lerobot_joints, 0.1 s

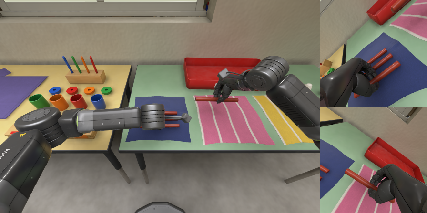R joints 64 51 -43 109 53 -84 45, 546 -249 123, 0 10 -99, 100 0 0, 13, tips 15 34 124, 20 62 125, 4 62 125, -13 61 122, -27 60 109. L joints 78 21 -85 111 36 -91 84, 477 2 21, 0 0 -100, -100 4 0, 13, tips 15 -33 124, 21 -62 125, 4 -61 125, -13 -60 122, -27 -60 110. Torso joints 207. Base. Head 0 40. Camera 141 -1 512, 68 0 -74, 0 -100 0
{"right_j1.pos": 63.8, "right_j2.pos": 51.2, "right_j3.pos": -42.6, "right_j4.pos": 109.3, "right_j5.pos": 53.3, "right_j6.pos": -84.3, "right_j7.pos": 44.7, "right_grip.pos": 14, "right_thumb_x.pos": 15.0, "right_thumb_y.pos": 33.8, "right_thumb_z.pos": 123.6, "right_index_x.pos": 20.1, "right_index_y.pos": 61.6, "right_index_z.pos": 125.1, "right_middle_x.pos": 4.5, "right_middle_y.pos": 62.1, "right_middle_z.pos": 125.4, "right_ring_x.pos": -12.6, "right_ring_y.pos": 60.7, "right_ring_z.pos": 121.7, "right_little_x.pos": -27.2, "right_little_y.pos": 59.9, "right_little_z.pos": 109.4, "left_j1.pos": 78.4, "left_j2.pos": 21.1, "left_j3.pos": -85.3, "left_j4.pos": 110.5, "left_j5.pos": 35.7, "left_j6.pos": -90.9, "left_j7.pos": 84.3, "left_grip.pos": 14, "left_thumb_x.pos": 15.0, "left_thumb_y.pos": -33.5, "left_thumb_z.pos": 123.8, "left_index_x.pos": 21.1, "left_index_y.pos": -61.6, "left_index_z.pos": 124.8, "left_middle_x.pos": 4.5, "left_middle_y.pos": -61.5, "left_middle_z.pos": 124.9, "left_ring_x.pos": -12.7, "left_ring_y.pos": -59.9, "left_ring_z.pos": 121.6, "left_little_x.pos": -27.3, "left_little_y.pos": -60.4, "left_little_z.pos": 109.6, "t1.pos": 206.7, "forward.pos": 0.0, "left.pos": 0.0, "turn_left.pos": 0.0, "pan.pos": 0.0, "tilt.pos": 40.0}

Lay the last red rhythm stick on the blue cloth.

{"right_j1.pos": 63.8, "right_j2.pos": 51.2, "right_j3.pos": -42.6, "right_j4.pos": 109.3, "right_j5.pos": 53.3, "right_j6.pos": -84.3, "right_j7.pos": 44.7, "right_grip.pos": 1, "right_thumb_x.pos": 15.7, "right_thumb_y.pos": 50.8, "right_thumb_z.pos": 117.6, "right_index_x.pos": 19.9, "right_index_y.pos": 49.4, "right_index_z.pos": 121.0, "right_middle_x.pos": 4.5, "right_middle_y.pos": 60.0, "right_middle_z.pos": 124.7, "right_ring_x.pos": -12.3, "right_ring_y.pos": 57.7, "right_ring_z.pos": 120.7, "right_little_x.pos": -27.1, "right_little_y.pos": 59.9, "right_little_z.pos": 109.4, "left_j1.pos": 78.5, "left_j2.pos": 21.0, "left_j3.pos": -85.2, "left_j4.pos": 110.1, "left_j5.pos": 35.7, "left_j6.pos": -90.7, "left_j7.pos": 84.1, "left_grip.pos": 0, "left_thumb_x.pos": 14.1, "left_thumb_y.pos": -49.7, "left_thumb_z.pos": 118.6, "left_index_x.pos": 20.3, "left_index_y.pos": -51.6, "left_index_z.pos": 122.0, "left_middle_x.pos": 4.7, "left_middle_y.pos": -59.5, "left_middle_z.pos": 124.3, "left_ring_x.pos": -12.3, "left_ring_y.pos": -56.1, "left_ring_z.pos": 120.7, "left_little_x.pos": -27.3, "left_little_y.pos": -60.4, "left_little_z.pos": 109.7, "t1.pos": 206.7, "forward.pos": 0.0, "left.pos": 0.0, "turn_left.pos": 0.0, "pan.pos": 0.1, "tilt.pos": 40.0}
